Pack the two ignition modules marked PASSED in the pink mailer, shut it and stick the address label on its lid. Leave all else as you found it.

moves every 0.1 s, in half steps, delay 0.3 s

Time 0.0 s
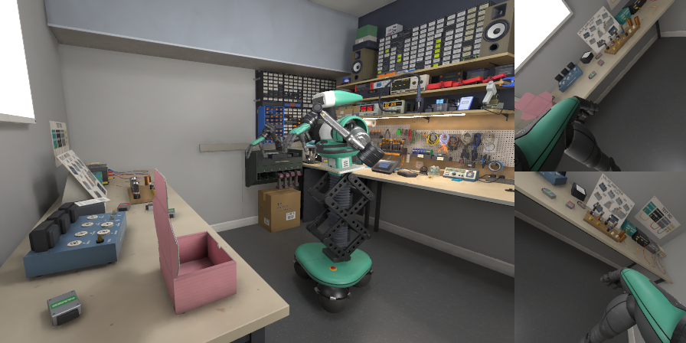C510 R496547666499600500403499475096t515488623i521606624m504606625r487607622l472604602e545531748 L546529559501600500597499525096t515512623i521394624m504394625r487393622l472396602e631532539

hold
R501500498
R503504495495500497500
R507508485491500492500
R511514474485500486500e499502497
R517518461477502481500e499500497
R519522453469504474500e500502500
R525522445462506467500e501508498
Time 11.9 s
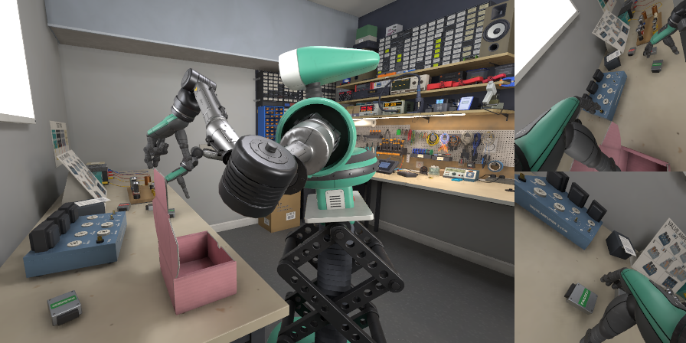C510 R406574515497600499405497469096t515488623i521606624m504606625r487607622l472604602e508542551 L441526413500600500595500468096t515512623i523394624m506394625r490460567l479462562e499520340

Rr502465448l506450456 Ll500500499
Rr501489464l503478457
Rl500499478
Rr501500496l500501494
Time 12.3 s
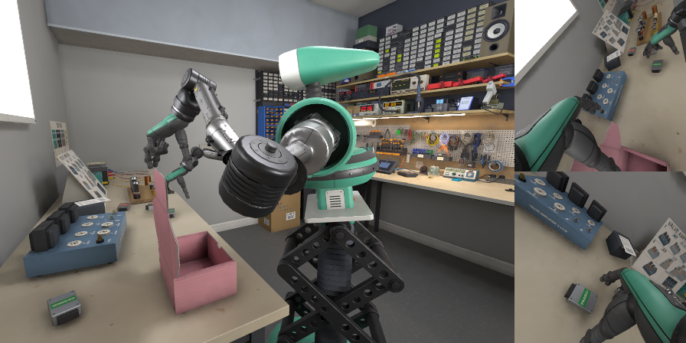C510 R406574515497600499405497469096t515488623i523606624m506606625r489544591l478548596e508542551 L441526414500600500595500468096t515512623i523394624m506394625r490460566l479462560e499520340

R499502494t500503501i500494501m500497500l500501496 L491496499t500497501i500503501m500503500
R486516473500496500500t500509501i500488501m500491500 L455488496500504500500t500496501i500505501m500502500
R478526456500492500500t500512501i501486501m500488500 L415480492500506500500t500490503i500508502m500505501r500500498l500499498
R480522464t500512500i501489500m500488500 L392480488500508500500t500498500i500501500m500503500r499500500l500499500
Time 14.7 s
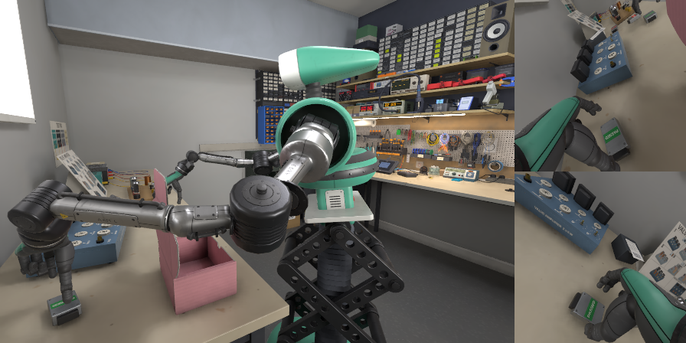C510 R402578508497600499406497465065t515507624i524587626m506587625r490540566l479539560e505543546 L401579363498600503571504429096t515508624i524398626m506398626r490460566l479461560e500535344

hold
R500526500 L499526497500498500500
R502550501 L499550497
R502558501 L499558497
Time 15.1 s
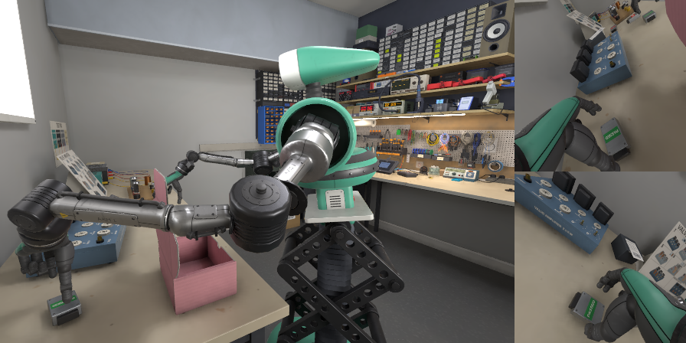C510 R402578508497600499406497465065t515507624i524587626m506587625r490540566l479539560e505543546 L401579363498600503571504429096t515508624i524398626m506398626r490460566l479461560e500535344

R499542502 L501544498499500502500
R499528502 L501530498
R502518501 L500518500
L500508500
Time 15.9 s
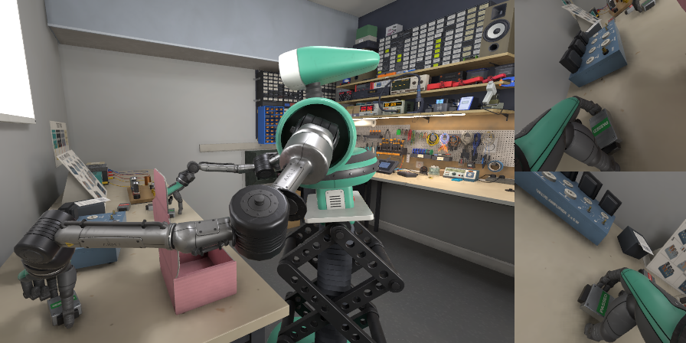C510 R402590509497600499406497465065t515507624i524587626m506587625r490540566l479539560e506547544 L401591363497600502571504430096t515508624i524398626m506398626r490460566l479461560e500540347

Rt500512500i500489500m500488500 Lt500488500i500510500m500511500
Rt500511500i500489500m500488500 Lt500489500i500510500m500511500
Rt500510500i500489500m500489500 Lt500489500i500510500m500512500
Rt500499500i500499500m500499500 Lt500495500i501500500m500501500
Rt501511498i499496499m500496498r500500498l500500499 Lt500483500i500504500m500505499r500500497l500500498
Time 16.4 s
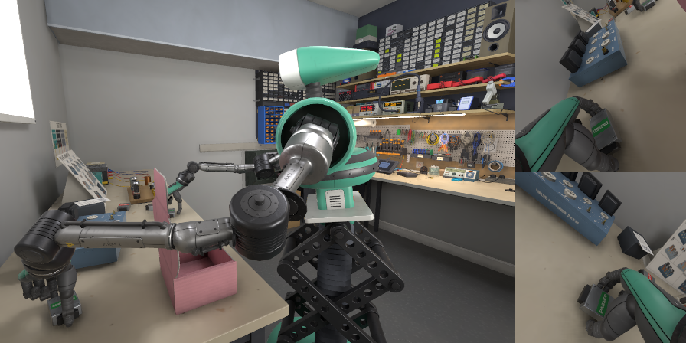C510 R402590509497600499406497465047t515516624i524578626m506578625r490540566l479539560e506546544 L401591363497600502571504430077t515498625i523407626m506407626r490460566l479461560e500540347

Rt502523495i499492498m499492496r500500497l500500497 Lt501471498i499510500m500511498
R500498500t502530492i499487497m499487495r500500497 L500496500t501469497i499514500m500515498r500500497l501500497
R500482500t502528493r500500497l501500497 L500484500t502469496i499516500m500517498r500500497
R503460499499500502500t502529493i498484497m500484496r500500497 L501464503r500500497l501499498e502480489
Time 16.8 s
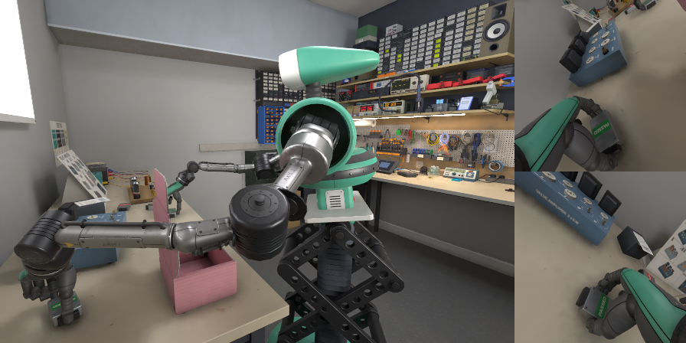C510 R402590509497600499406497465044t515516624i524575626m507575625r490540565l479539559e506546544 L401591363497600502571504430074t515496624i524408625m506408625r490460565l478460559e500540347

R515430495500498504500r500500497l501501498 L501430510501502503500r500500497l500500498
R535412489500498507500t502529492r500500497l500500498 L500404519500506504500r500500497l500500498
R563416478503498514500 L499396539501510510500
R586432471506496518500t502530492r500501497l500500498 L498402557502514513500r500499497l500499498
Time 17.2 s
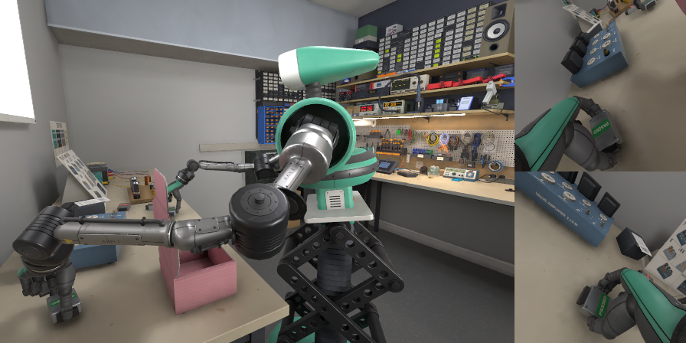C510 R402587508497600499406496465042t515518624i524575625m506575625r490540562l479539556e506546544 L401589363497600502571504430072t515495624i524408625m506408625r490460561l479460556e500539346

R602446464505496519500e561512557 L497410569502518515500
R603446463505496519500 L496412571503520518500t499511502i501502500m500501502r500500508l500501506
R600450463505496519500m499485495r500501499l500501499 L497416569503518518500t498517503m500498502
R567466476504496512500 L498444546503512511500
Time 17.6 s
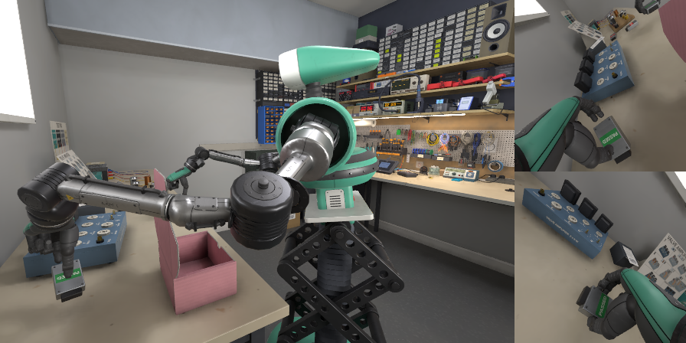C510 R413571505488599501408489464042t515517624i523575626m507575626r490540559l479540554e513546553 L400570370491600503566508426039t516474623i523420626m506421624r490460558l479460554e500533343

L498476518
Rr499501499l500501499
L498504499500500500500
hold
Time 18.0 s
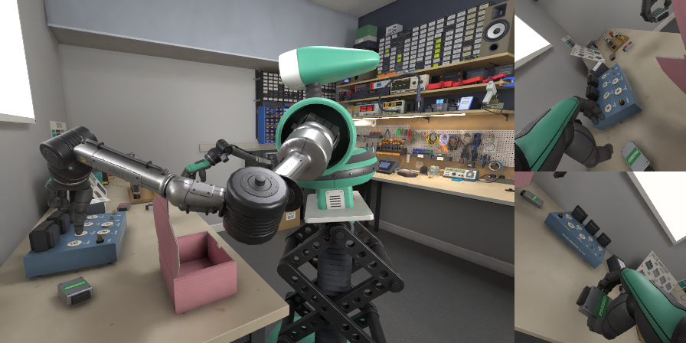C510 R432562498474597504411478460042t515517624i523575626m506574625r490541557l478541552e524547561 L399553383481598506556516418046t515483624i524422626m506422625r490460566l479461560e497532344

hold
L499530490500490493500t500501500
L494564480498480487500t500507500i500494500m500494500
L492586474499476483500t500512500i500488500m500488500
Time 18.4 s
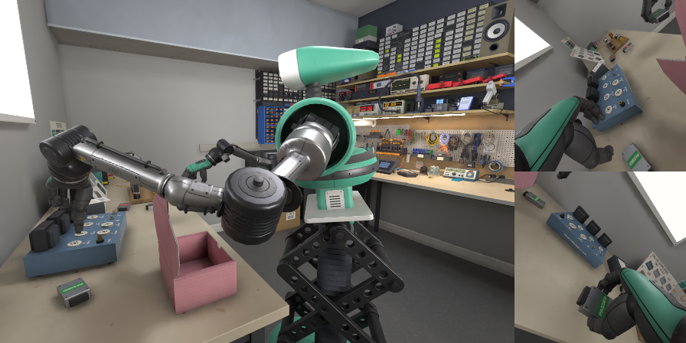C510 R431562498475597504411479460042t515517624i523575626m506574625r490542556l478542551e523547561 L399554383481598506555516418047t515484624i524422626m506422625r490460566l479461560e497532344

L492584474501476484500t500516500i500484500m500484500
L492584474501474484500t500517500i500484500m500483500
L493578477498476485500i500488500m500487500
L495550485499484490500t500507500
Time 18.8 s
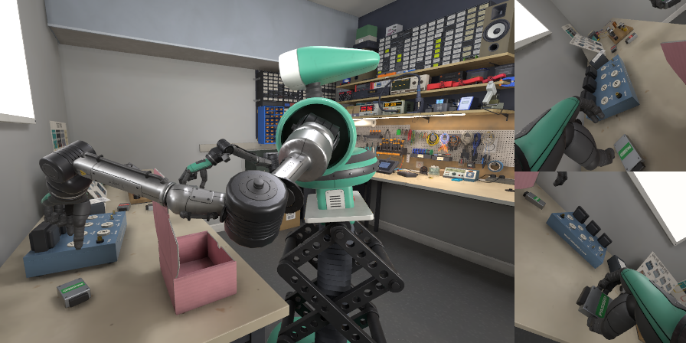C510 R431562498475597504411479460042t515517624i523575626m506574625r490542556l478542551e523547561 L398564380488599504565511425060t515490624i524416626m506416625r490460566l479461560e498534345

L499518494
hold
hold
hold
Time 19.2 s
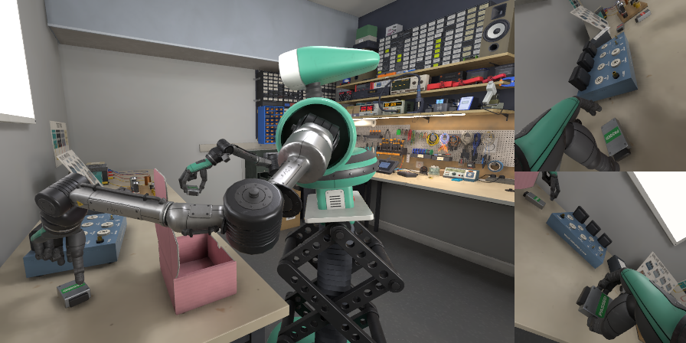C510 R431562498475597504411479460042t515517624i523575626m506574625r490542556l478542551e523547561 L397579375497600503576504435095t515508624i524398626m506398626r490460566l479461560e497538347

hold
hold
Le500484493
Le500470486
Le499464483
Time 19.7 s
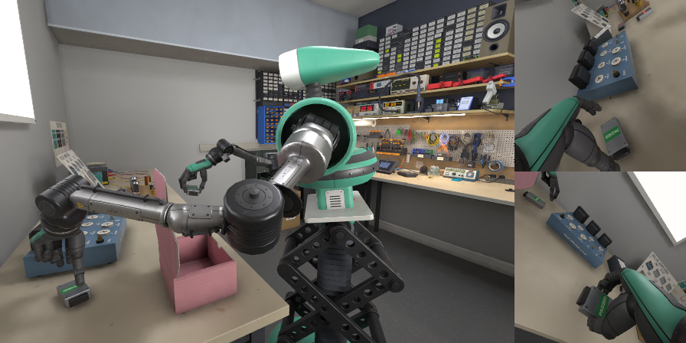C510 R431562498475597504411479460042t515517624i523575626m506574625r490542556l478542551e523547561 L397579375497600503577504436096t515508624i524398626m506397626r490460566l479461560e498538347

Le500466486
hold
hold
hold
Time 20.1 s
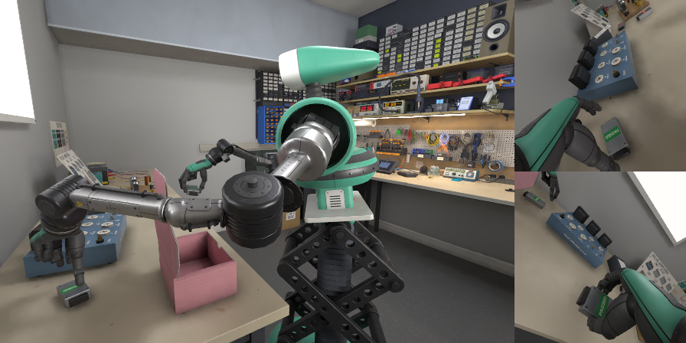C510 R431562498475597504411479460042t515517624i523575626m506574625r490542556l478542551e523547561 L397579375497600502577503436096t515508624i524398626m506397626r490460566l479461560e497533345

hold
L500526500
L498552499
L500560500498500499500
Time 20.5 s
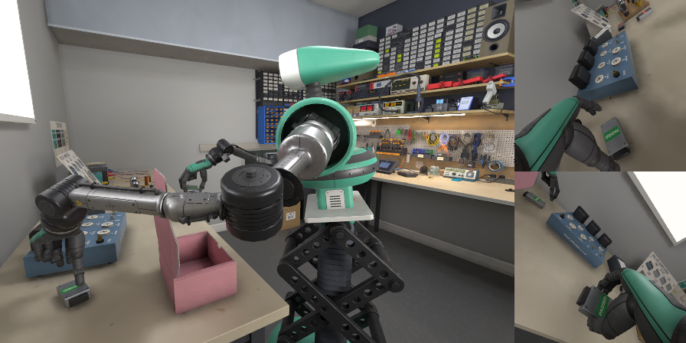C510 R431562498475597504411479460042t515517624i523575626m506574625r490542556l478542551e523547561 L397579375497600503577504436096t515508624i524398626m506397626r490460566l479461560e497530344

L498546499e497510505
L500530500
L501518498
L502508501
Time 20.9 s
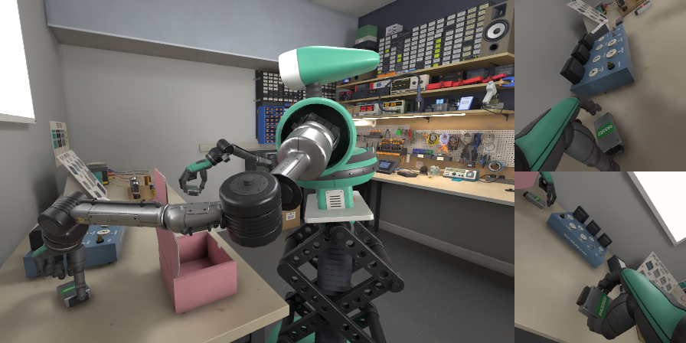C510 R431562498475597504411479460042t515517624i523575626m506574625r490542556l478542551e524547561 L397588375498600502576503436096t515508624i524398626m506397626r490460566l479461560e497533345

hold
hold
Lt500497500i500501500m500502500
Lt500491500i500506500m500508500
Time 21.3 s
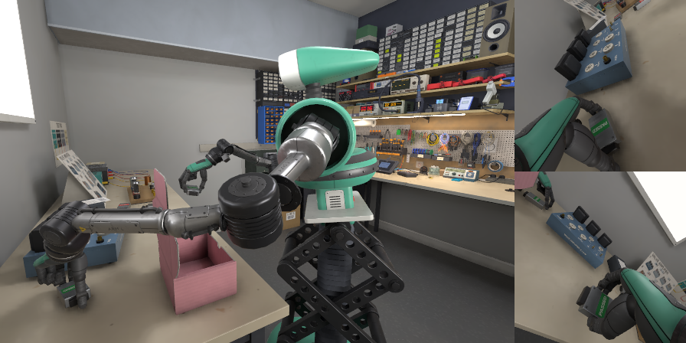C510 R431562498475597504411479460042t515517624i523575626m506574625r490542556l478542551e523547561 L397592375498600502577503436096t515508624i524398626m506397626r490460566l479461560e497534345

Lt500488500i500510500m500511500
Lt500489500i500510500m500511500
Lt500488500i500510500m500512500
Rt501530492i499485497r500501500 Lt500494500i499500500m500501500
Lt501482500i499504500m500505499r500500497l500500498
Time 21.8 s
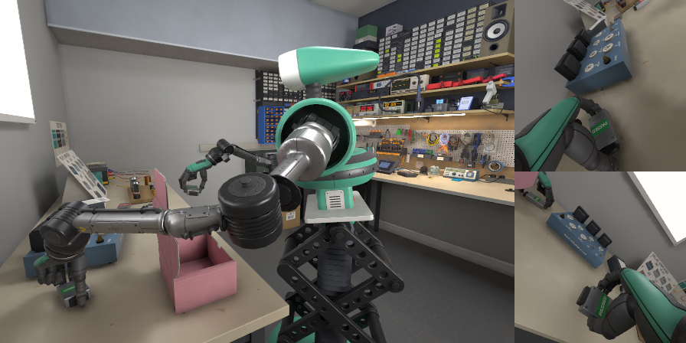C510 R431562498475597504411479460042t515517624i523575626m506574625r490542556l478542551e523547561 L397592375498600502577503436080t515500624i524405626m506405626r490460566l479461560e497534345

Lt501471498i499510501m500511499l501500497
R503498492 L500496500t501469497i499514500m500515498r500500497
R505494454499500494500 L500484500i499516500m500517498r500500497l501499497
R510490412497500486500 L500466500
